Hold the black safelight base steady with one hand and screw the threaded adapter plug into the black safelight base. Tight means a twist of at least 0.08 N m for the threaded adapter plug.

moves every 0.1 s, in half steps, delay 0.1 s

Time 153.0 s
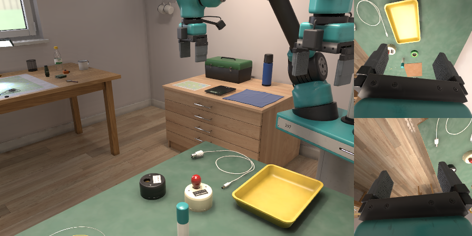C521 R509546499500600500546500411094 L573543406501600500546500411094

hold
R499506494499504496500 L497504505498506499500
R494514485496510493500 L490512511493514496495
R489530472492520485500 L479526522485530491500
R483542457488532476500 L471540534479546489491
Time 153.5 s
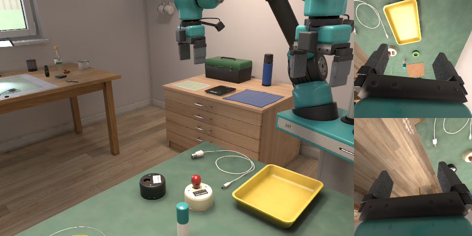C521 R508550496505600497539495408094 L571545408504600494535493407089

R476558442484542469500 L460552547470560485500
R471566431481548464500 L451560553465572482495
R467572426478552460500 L446566558462578478500
R466572422478554460500 L446566558462578478495
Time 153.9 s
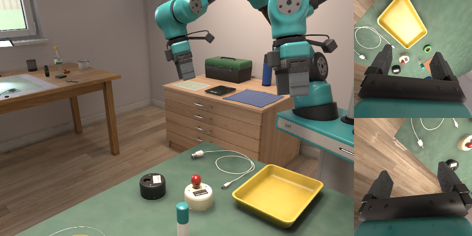C521 R502564481527594478501477403094 L561558419507594466483468407079

R464572422478556460500 L442564559462580478500
R466572420477556458500 L442564559462580480495
R463570423477554458500 L441564562462578480500
R462572421478556460500 L439564562460580481495
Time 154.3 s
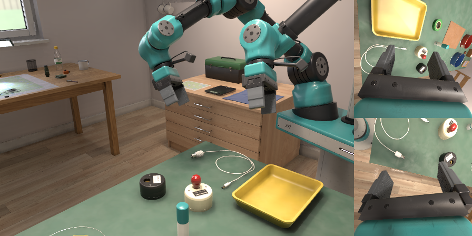C521 R495579464539578450454470416094 L548572432493580441430454446069

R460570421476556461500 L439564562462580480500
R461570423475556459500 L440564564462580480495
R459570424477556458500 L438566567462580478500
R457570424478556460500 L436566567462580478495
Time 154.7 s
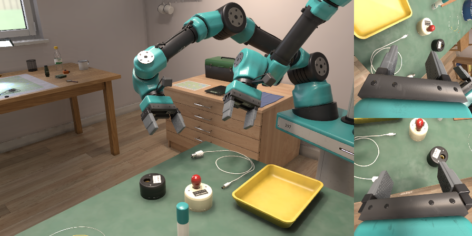C521 R486595448533556424417479448094 L535586447465565432408461509059

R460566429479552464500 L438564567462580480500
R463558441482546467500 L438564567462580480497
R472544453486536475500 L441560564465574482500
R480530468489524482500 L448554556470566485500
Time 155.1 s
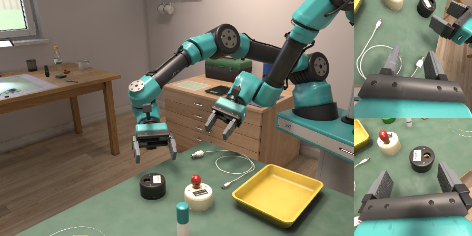C521 R479607435517539409402496480094 L522600461438555444427485567051

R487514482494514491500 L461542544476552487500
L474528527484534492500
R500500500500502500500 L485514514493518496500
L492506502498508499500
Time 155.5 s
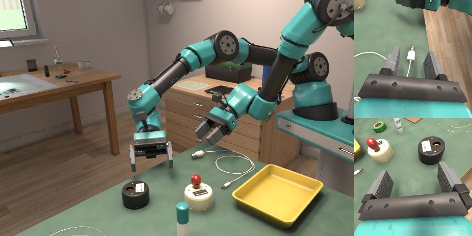C521 R477609432513536408401500487094 L516607469428553456449500586051

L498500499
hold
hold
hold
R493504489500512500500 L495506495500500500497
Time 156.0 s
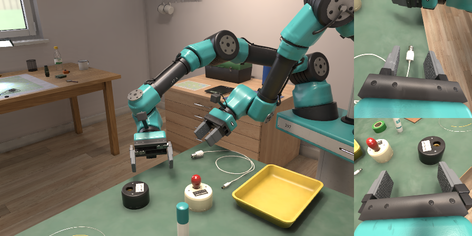C521 R477609432513536408401500487094 L516607469427553457449500586051

R484508477500524500500 L490516492500500500492
R476512461500538500500 L485528489
R469516450500548500500 L483534488500500500495
R475518447502540500500 L485534489
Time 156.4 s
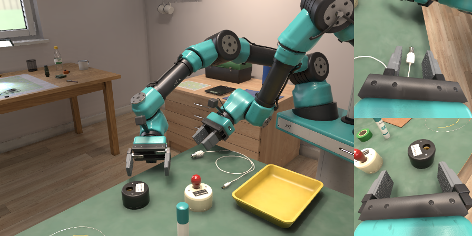C521 R472611425489536407401500512094 L513612467427553457449501586038

R479520448502528500500 L491530496
R482518453 L498522499
R488516460 L500514498
R493510471 L500506500
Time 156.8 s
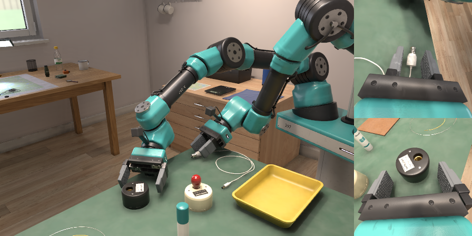C521 R468616414478537410403500524094 L512617466427553457449501586038

R497504480500502500462 L500502500500500500471
hold
hold
R498500500
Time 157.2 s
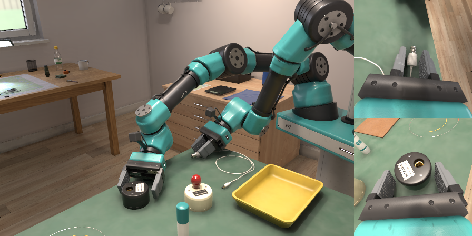C521 R468616412477537410403500525073 L512617466427553457449501586020

hold
hold
hold
hold
R505500503500498502500 L502490493507494502500
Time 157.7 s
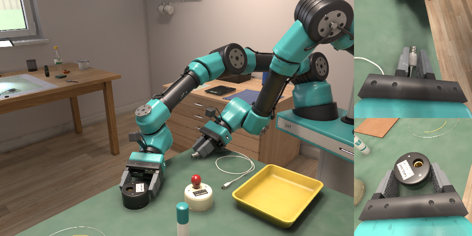C521 R468616412477537410403500525069 L512617466427553457449500586018

R510500506499494502500 L506480482515486502500
R519500512498490500500 L509468469526476504500
R525500517500488500500 L506462459536466506500
R531500519500484500500 L502456450549454507500
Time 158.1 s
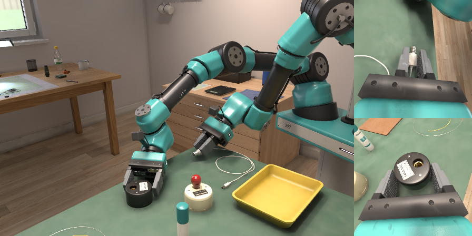C521 R472616415483536408402500518069 L513610458434560455433480571018

R536500522500482500500 L493456444558444509500
R539500523500482500500 L482460445564440509500
R539500523500480500500 L477468450566438509500
R537500524500480500500 L474474451566438511500
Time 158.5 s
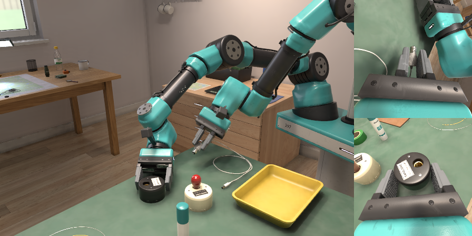C521 R480616419495536407400500505069 L510603448448575460415454525018

R535500524500482500500 L472474451564438511500
R532500521500484500500 L472480453562440510500
R527500518500486500500 L473484457560444508500
R519500512500490500500 L474490461555448507500
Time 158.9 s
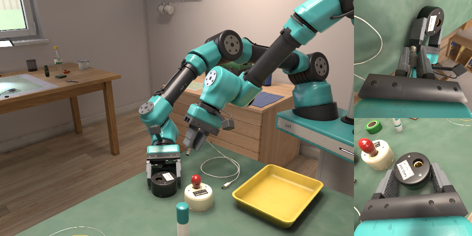C521 R487616424506536407400500494069 L504598438456587477421450463018

R512500507500494500500 L474492463551450508500
R509500504500496500500 L477496464549452507500
L473498463549452507500
L467502465549452507500
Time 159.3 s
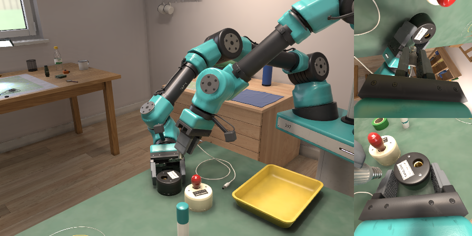C521 R489616425509536407400500490069 L497597429455589497449472418018

L463508466547456507500
L459514469545460507500
L463516474534468506500
L469514483523478503500
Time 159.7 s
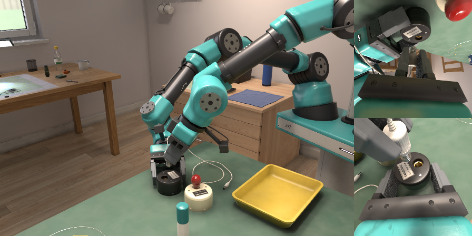C521 R489616425509536407400500490069 L489600422450586510475496403018

L481510490513488501500
hold
hold
hold
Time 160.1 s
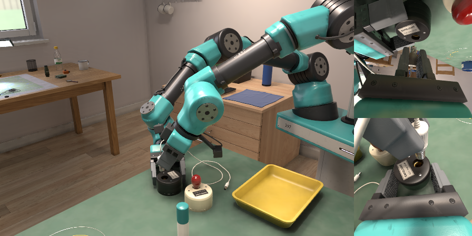C521 R489616425509536407400500490069 L487601421449585511478500402018

hold
hold
hold
hold
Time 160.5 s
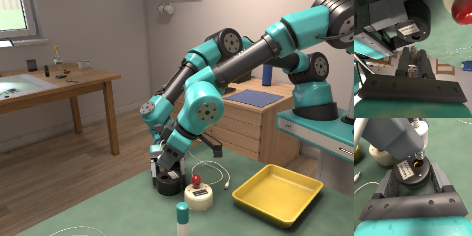C521 R489616425509536407400500490069 L487601421449585511478500402018

L501504498
L503510495
L505516495
L505520497500500498500
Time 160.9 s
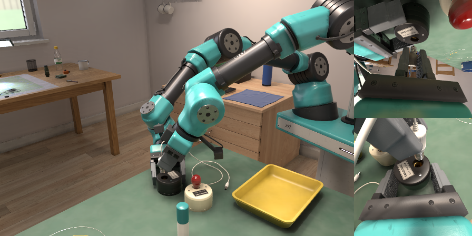C521 R489616425509536407400500490069 L488603421449585511478500402018

L505520497
L504518499
L500516500
L500518500
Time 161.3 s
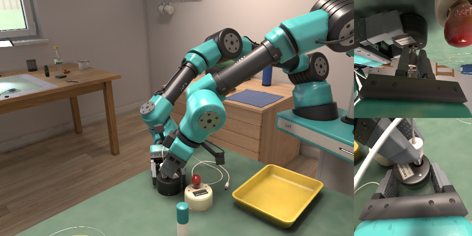C521 R489616425509536407400500490069 L489607420450586511478500402018

L500514500
L500508500
R500500502
hold
hold
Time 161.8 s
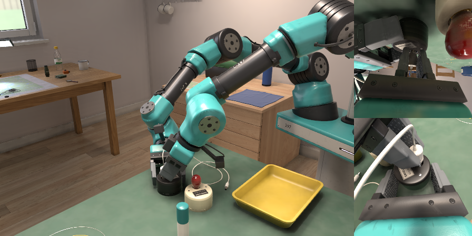C521 R489616425509536407400500491069 L489609421450586511478500402018

L500504498500498500510
hold
hold
hold
L500498500501496498504
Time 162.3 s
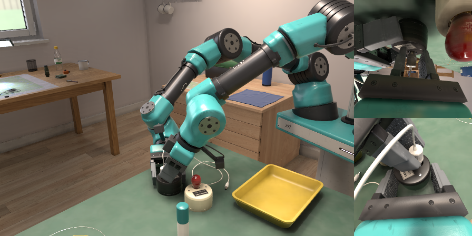C521 R489616425509536407400500491069 L489609420450586511479500402028

L498492500504488493500
L498488500511474485506
L498488500517456475500
L498488500519440469500
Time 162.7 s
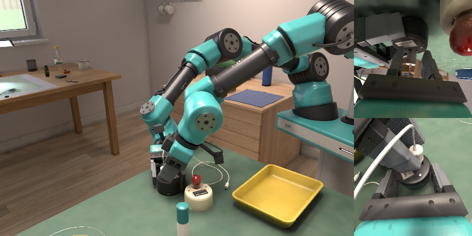C521 R489616425509536407400500490069 L488607420458590509499509400038

L497488503520430464500
L496492501520422462500
L496494501515418461500
L496498501510422465496
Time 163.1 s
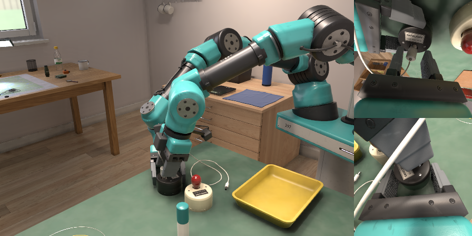C521 R489616425509536407400500490069 L488605420477597505549515414038

L497500503505430468500
L498504500502444475494
L498504500500462484500
L500502500500478490500
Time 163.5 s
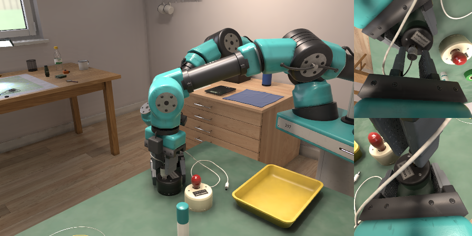C521 R489616425509536407400500490069 L487605421497600502585503447030

hold
hold
hold
L498504500500500500496
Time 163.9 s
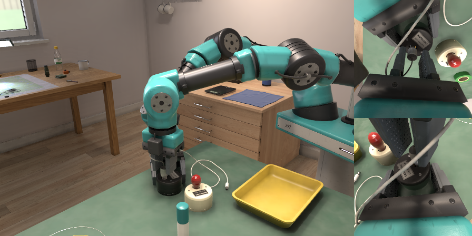C521 R489616425509536407400500490069 L487605421500600502588501453030

L498506500500500500484
L498506500
hold
hold
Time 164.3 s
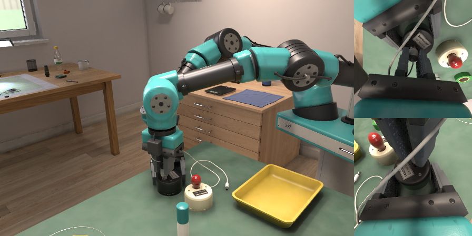C521 R489616425509536407400500490069 L487606421500600502588500453019

L500502500498508500494
L500502500499544502500
L500502500500582502500
L500504500500602502500
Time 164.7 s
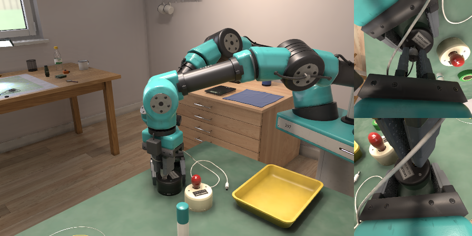C521 R489616425509536407400500490069 L487606421500600501576501435019

L500504500499604502500
L500504500499604502500
L500504500500606502500
L500504500500606500500
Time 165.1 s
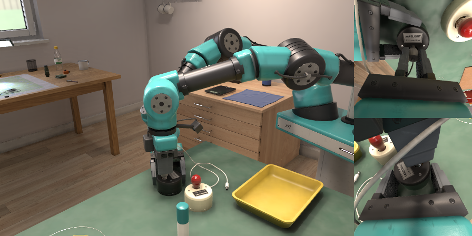C521 R489616425509536407400500490069 L487606421500600501508501400019

L500504500498604500500
L500504500499604502500
L500502500500604502500
L500504500500606502500
